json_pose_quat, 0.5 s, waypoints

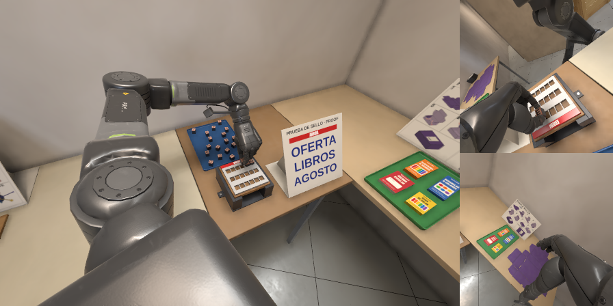R 539 -216 646, 0 0 -100, 100 0 0, 96, tips 15 -12 123, 21 106 124, 4 106 125, -13 107 122, -28 104 102. L 349 386 123, 0 0 -100, 23 97 0, 5, tips 15 -33 124, 16 -60 125, 7 -45 63, -10 -43 56, -22 -42 51. Base. Head 52 47. Camera 41 65 624, 42 54 -73, 79 -61 0
{"right": {"position": [0.539, -0.216, 0.646], "rotation": [0.001, 0.707, 0.707, 0.000], "gripper": 0.096, "thumb": [0.015, -0.012, 0.123], "index": [0.021, 0.106, 0.124], "middle": [0.004, 0.106, 0.125], "ring": [-0.013, 0.107, 0.122], "little": [-0.028, 0.104, 0.102]}, "left": {"position": [0.349, 0.386, 0.123], "rotation": [0.001, -0.114, -0.993, 0.001], "gripper": 0.005, "thumb": [0.015, -0.033, 0.124], "index": [0.016, -0.060, 0.125], "middle": [0.007, -0.045, 0.063], "ring": [-0.010, -0.043, 0.056], "little": [-0.022, -0.042, 0.051]}, "base": [0.000, 0.000, 0.000], "head": [0.912, 0.812]}

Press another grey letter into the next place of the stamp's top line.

{"left": {"position": [0.347, 0.388, 0.111], "rotation": [0.002, -0.110, -0.994, 0.002], "gripper": 0.000, "thumb": [0.017, -0.047, 0.120], "index": [0.017, -0.047, 0.120]}}
